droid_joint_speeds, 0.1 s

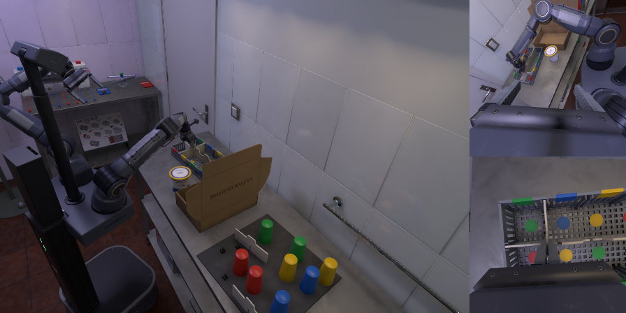R joints -1 61 27 64 116 -58 56, 674 -93 984, 35 -7 -93, -20 -98 0, 3. L joints -37 -32 -12 100 8 83 106, 257 176 1370, 32 -68 -66, -92 -5 -40, 110. Torso joints 587. Base. Camera -430 -1200 1982, 67 48 -57, 61 -79 6

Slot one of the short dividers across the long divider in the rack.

[0.00, -0.01, 0.00, 0.01, 0.00, 0.00, 0.01, 0.87, 0.00, -0.01, 0.00, 0.00, 0.00, 0.00, 0.00, 0.00, 0.000, 0.000, 0.000, 0.00]
